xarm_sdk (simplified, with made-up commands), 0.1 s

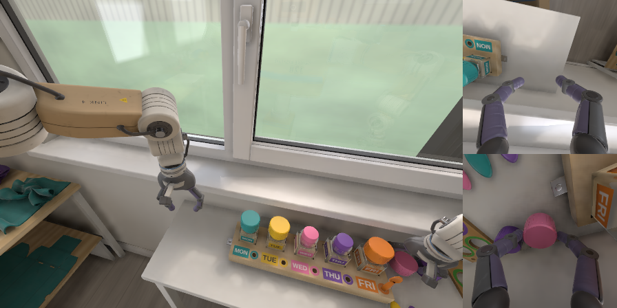R 372 -498 48, 21 -16 -97, 60 80 0, 54, tips 0 -36 146, 0 35 146. L 436 156 183, 0 0 -100, 0 100 0, 54, tips 0 35 146, 0 -35 147. Base. Camera 108 2 638, 79 4 -61, 5 -100 0
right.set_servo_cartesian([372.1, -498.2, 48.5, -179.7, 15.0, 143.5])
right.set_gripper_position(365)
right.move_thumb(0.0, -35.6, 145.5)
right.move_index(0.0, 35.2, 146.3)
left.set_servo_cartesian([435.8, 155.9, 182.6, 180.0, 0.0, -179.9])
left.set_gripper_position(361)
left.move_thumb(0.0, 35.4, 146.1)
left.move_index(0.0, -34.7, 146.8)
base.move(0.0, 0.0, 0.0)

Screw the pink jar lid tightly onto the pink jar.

right.set_servo_cartesian([352.8, -494.1, 90.6, -179.7, 14.9, 143.5])
right.set_gripper_position(264)
right.move_thumb(0.0, -32.5, 145.1)
right.move_index(0.0, 30.0, 145.6)
left.set_servo_cartesian([435.6, 156.2, 182.7, 180.0, 0.0, -179.9])
left.set_gripper_position(360)
left.move_thumb(0.0, 35.1, 146.2)
left.move_index(0.0, -35.2, 146.4)
